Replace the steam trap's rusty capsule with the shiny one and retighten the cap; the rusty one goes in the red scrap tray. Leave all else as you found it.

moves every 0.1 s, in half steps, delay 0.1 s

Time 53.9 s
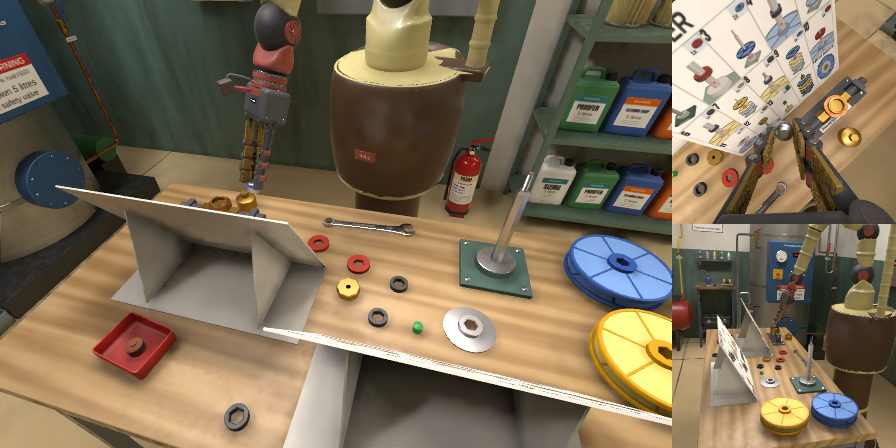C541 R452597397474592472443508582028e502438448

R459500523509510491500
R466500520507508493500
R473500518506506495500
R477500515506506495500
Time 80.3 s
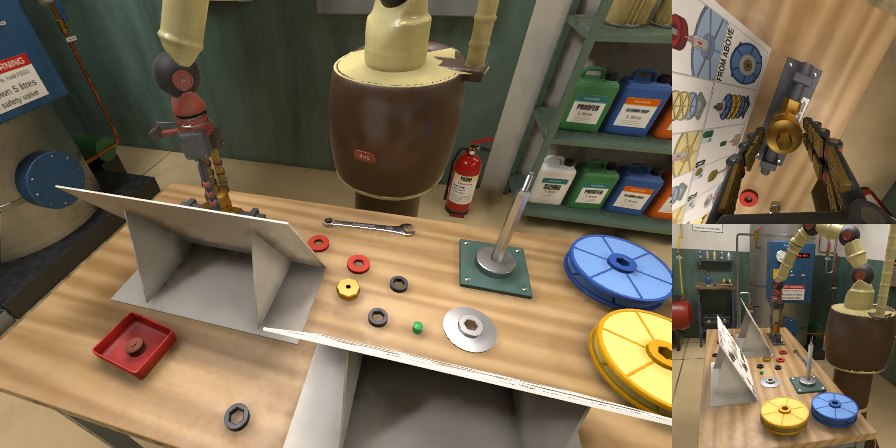C541 R423619412500600500486500599062e469459441

hold
R504498501500500500460
R503496502500500500460
R503496502500500500490
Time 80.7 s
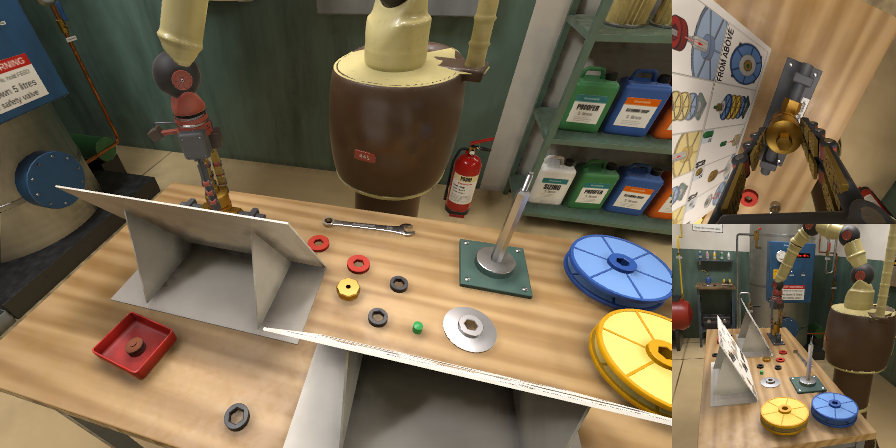C541 R423619412500600500486500599053e469459441

R503496502500500500490
R503496502500506500490
R503496502500528500500
R503496502500558500500
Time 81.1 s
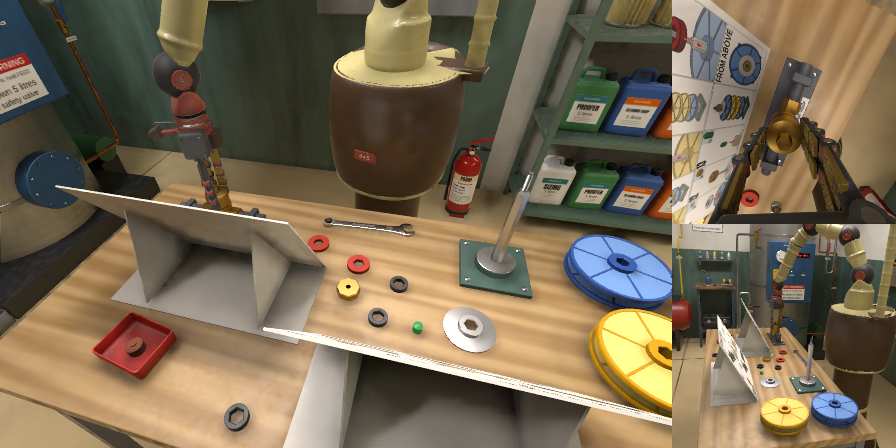C541 R423619412500600500494500600052e469459441

R503496502500586500500
R503496502500604500500
R503496502500612500500
R503496502500612500500
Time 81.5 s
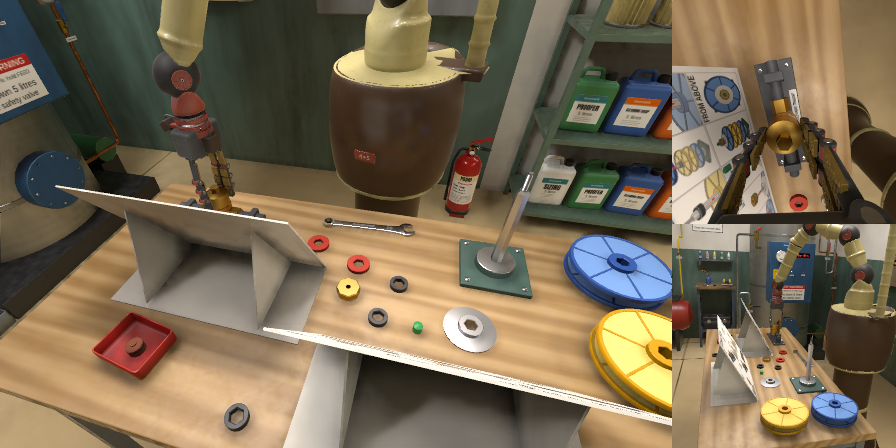C541 R423619412500600500550500587052e469459441

R504496501500612500500
R504496501500614500500
R504496501500614500500
R504496501501614498500
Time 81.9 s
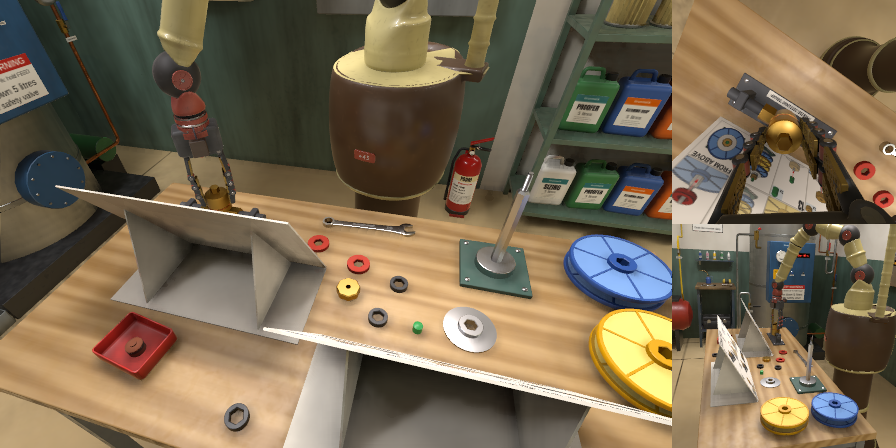C541 R422619412500600500597500523052e469459441

R504498501501614498500
R504498501501614498500
R504496501500612500500
R504496501498612499500
